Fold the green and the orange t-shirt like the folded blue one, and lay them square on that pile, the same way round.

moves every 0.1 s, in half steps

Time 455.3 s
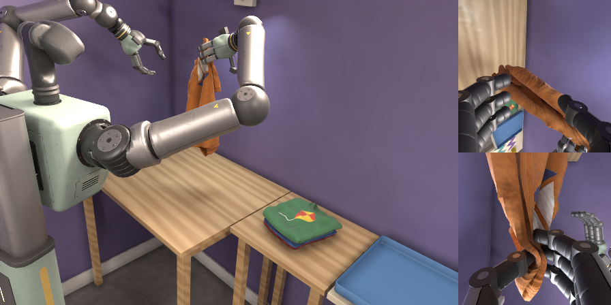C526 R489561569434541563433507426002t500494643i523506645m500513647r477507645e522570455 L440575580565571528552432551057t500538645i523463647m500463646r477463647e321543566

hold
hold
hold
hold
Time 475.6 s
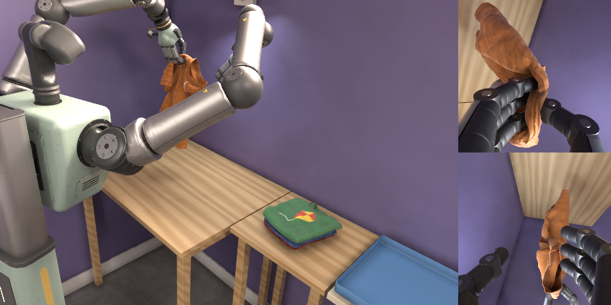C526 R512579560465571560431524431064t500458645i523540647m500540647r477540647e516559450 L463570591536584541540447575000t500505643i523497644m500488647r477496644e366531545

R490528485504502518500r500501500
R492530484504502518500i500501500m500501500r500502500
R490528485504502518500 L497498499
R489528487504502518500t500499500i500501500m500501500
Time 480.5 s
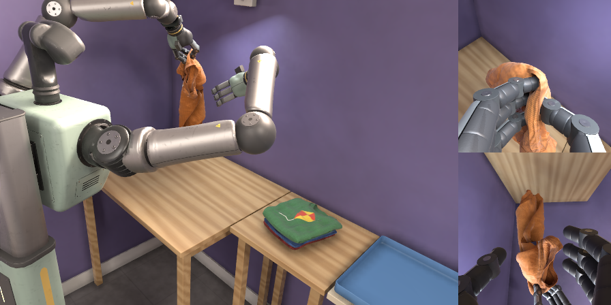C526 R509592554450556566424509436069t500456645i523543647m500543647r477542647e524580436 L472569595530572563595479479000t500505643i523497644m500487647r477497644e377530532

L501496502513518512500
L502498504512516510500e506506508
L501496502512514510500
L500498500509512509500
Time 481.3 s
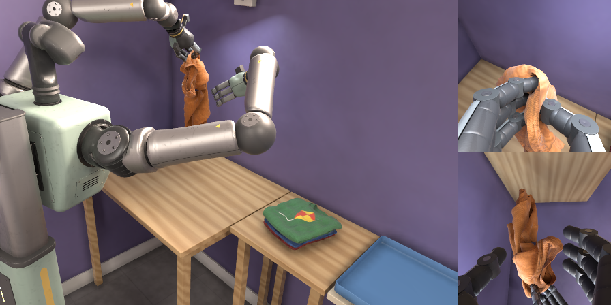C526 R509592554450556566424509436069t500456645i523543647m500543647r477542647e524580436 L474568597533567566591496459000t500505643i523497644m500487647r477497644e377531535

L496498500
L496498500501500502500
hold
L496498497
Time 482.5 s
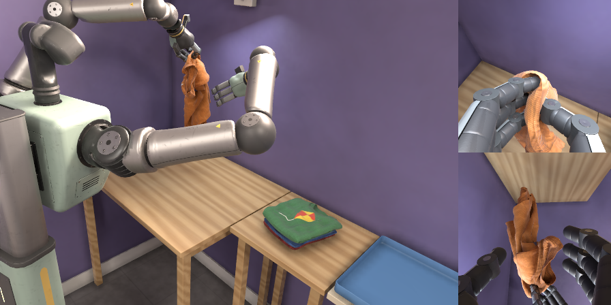C526 R509592554450556566424509436069t500456645i523543647m500543647r477542647e524580436 L474568597532567567591497458000t500505643i523498644m500487647r477497644e377531535

hold
hold
hold
hold
hold
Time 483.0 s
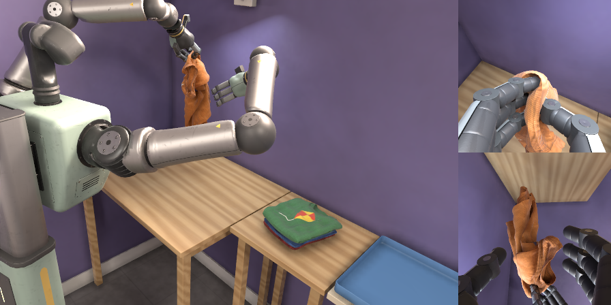C526 R509592554450556566424509436069t500456645i523543647m500543647r477542647e524580436 L474568597532567567591497458000t500505643i523498644m500487647r477497644e377531535

hold
hold
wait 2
R496498500502500499500
R496498500504500498500
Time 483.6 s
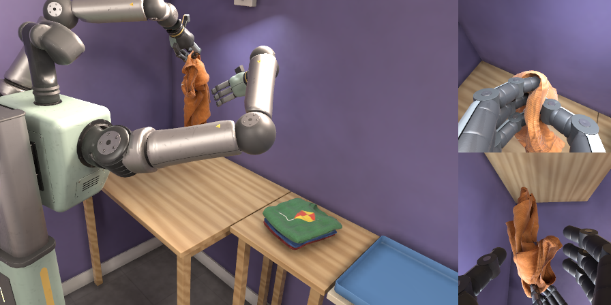C526 R509592554450556566424509436069t500456645i523543647m500543647r477542647e524581436 L474568597532567567591497458000t500505643i523498644m500487647r477497644e377531535

R495496503505498497500
R494496505506496495500
R492498511508494494500
R490498512510494493500
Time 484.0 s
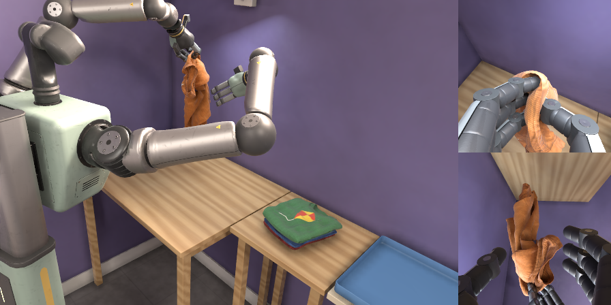C526 R508592555450554568426515434069t500456645i523543647m500543647r477542647e525581436 L474568597532567567591497458000t500505643i523498644m500487647r477497644e377531535

R491498513513494491500
R491496513514492488500
R490496516516490487500
R487496520518490487500
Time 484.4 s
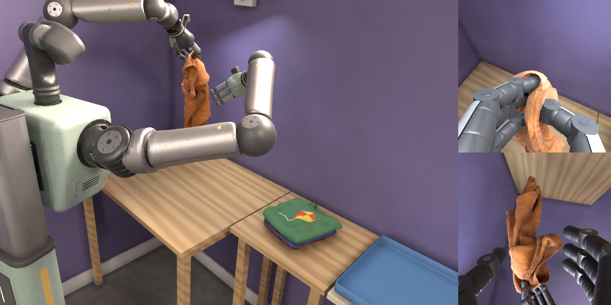C526 R507592559450551570432527432069t500456645i523543647m500543647r477542647e525582437 L474568597532567567591497458000t500505643i523498644m500487647r477497644e377531535

R487496520520488486500
R487496520521488485500
R487496522523488484500e501500502
R487496524523486484500
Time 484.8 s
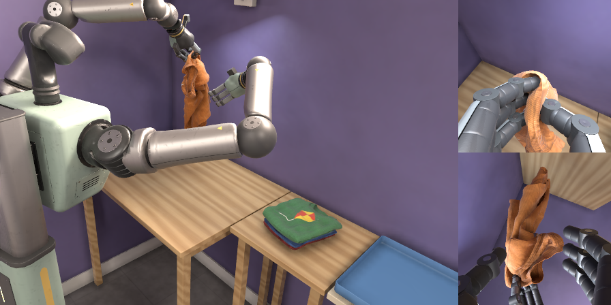C526 R505591564449545573442545432069t500456645i523543647m500543647r477542647e525583437 L474568597532567567591497459000t500505643i523498644m500487647r477497644e377531535

R487494524524486481500
R486496525526486480500
R486496525527486482500
R486496525527484482500
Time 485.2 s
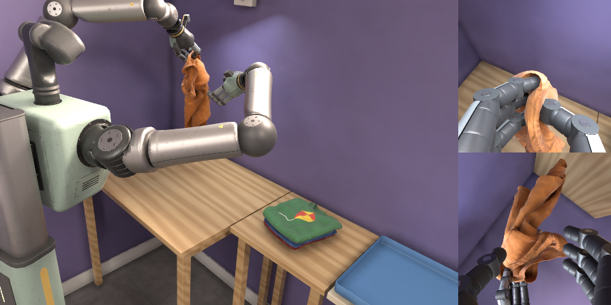C526 R503590569447538576457565437069t500456645i523543647m500543647r477542647e526584440 L474568597532567567591497458000t500505643i523498644m500487647r477497644e377531535

R486496525526484480500
R486496525526486480500
R488496526526486480500
R487496524527486482500
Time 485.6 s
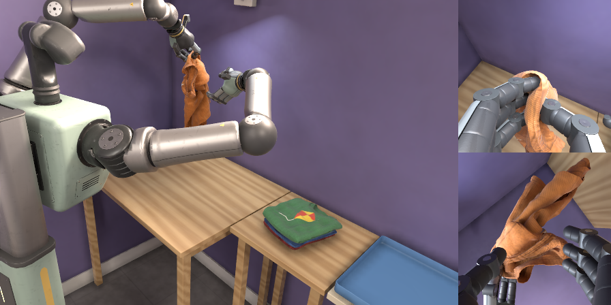C526 R500590575443531576474581448069t500456645i523543647m500543647r477542647e526584444 L474568597532567567591497458000t500505643i523498644m500487647r477497644e377531535

R486496525525486483500
R487496524524486481500
R487496524522486482500
R488498521521488485500
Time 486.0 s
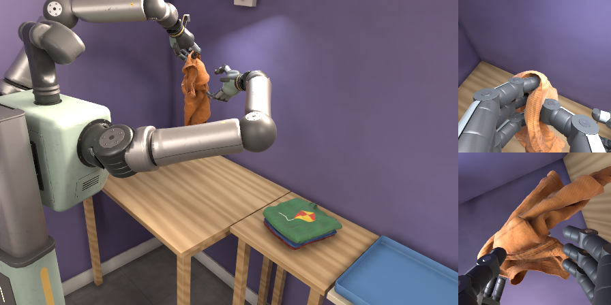C526 R498589581438525575491592462069t500456645i523543647m500543647r477542647e527584449 L474568597532567567591497459000t500505643i523498644m500487647r477497644e377531535

R487496520520490486500
R487496520518490487500
R489496519518490487500
R490496516517490489500
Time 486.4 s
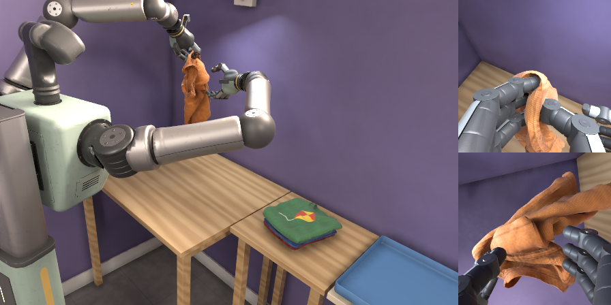C526 R496589585435521573503597475069t500456645i523543647m500543647r477542647e527584454 L474568597532567567591497459000t500505643i523498644m500487647r477497644e377531535

R491496513513492491500
R492496511512494492500e497494521
R494496510510496493500
R493496508508496494500
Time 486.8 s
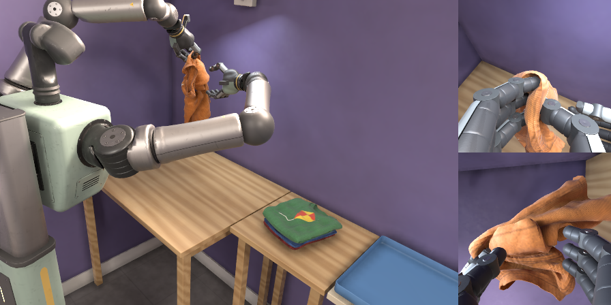C526 R495589588432518571510598485069t500456645i523543647m500543647r477542647e526584457 L474568597532567567591497458000t500505643i523498644m500487647r477497644e377531535

hold
R495498503502498499500
R496496500502500499500
hold
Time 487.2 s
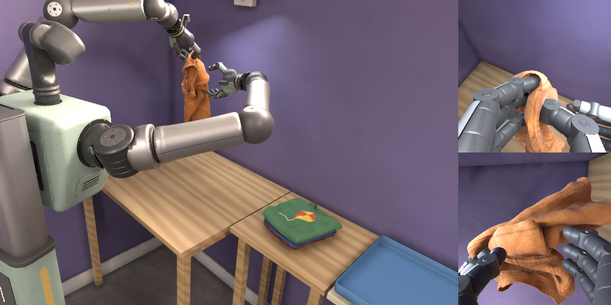C526 R495588589432518571512598487069t500456645i523543647m500543647r477542647e526584459 L474568597532567567591497458000t500505643i523498644m500487647r477497644e377531535

R497498499
hold
hold
R496498497503500501500t500501500i500499500m500499500r500499500
R495500498504500504500t500502500i500498500m500498500r500498500
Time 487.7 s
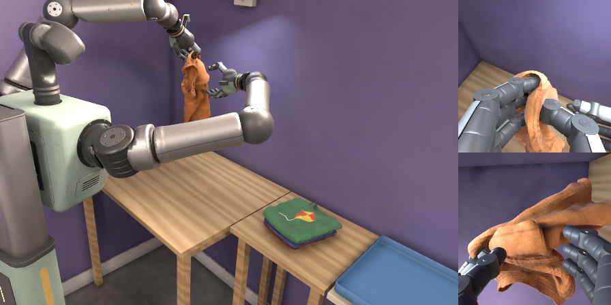C526 R495588589432517571512599488069t500456645i523543647m500543647r477542647e526584458 L474568597532567567591497458000t500505643i523498644m500487647r477497644e377531535

R493502499509500509500t500503500i500499500r500499500
R491504500513500513500t500508500i500496500m500496500r500496500
R490508503517500516500t500502500i500497500m500498500r500498500
R490508503520500517500t500505500m500497500r500497500
